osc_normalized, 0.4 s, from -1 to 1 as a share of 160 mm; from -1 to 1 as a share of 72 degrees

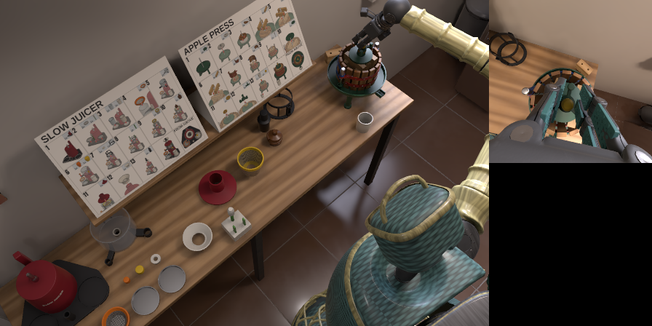R 830 -532 1046, 44 7 -89, 16 -99 0, 28. Base. Camera -47 446 2323, 45 -22 -87, -52 -85 -5

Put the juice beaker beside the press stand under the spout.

[-0.160, 0.051, 0.173, -0.005, 0.037, 0.000, 0.50, 0.000, 0.000, 0.000]
